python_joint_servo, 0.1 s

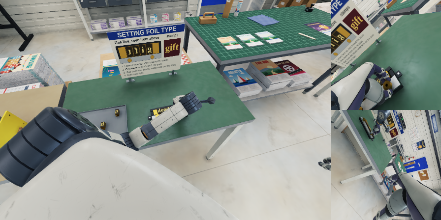R joints -5 55 15 124 74 -67 -47, 469 -340 209, 41 -12 -91, 48 87 10, 96, tips 15 -12 123, 21 106 124, 4 106 125, -13 107 122, -28 104 102. L joints 13 13 -22 109 -17 -101 62, 513 229 53, 0 0 -100, -69 -72 0, 18, tips 14 -28 124, 24 -61 126, 6 -62 125, -10 -42 56, -22 -42 51. Torso joints 797. Base. Head 37 54. Camera 109 44 649, 47 36 -81, 60 -80 0
right.servo_j([-0.094, 0.959, 0.263, 2.161, 1.300, -1.177, -0.817])
right.gripper.move(0.096)
right.move_thumb(0.015, -0.012, 0.123)
right.move_index(0.021, 0.106, 0.124)
right.move_middle(0.004, 0.106, 0.125)
right.move_ring(-0.013, 0.107, 0.122)
right.move_little(-0.028, 0.104, 0.102)
left.servo_j([0.228, 0.234, -0.386, 1.907, -0.301, -1.764, 1.086])
left.gripper.move(0.018)
left.move_thumb(0.014, -0.028, 0.124)
left.move_index(0.024, -0.061, 0.126)
left.move_middle(0.006, -0.062, 0.125)
left.move_ring(-0.010, -0.042, 0.056)
left.move_little(-0.022, -0.042, 0.051)
torso.move(0.797)
base.move(0.000, 0.000, 0.000)
head.move(0.646, 0.938)

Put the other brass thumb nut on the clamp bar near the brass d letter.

right.servo_j([-0.097, 0.958, 0.265, 2.163, 1.299, -1.177, -0.816])
left.servo_j([0.181, 0.370, -0.377, 1.983, -0.068, -1.579, 0.854])
left.gripper.move(0.003)
left.move_thumb(0.017, -0.050, 0.117)
left.move_index(0.022, -0.049, 0.122)
left.move_middle(0.005, -0.052, 0.121)
head.move(0.648, 0.935)
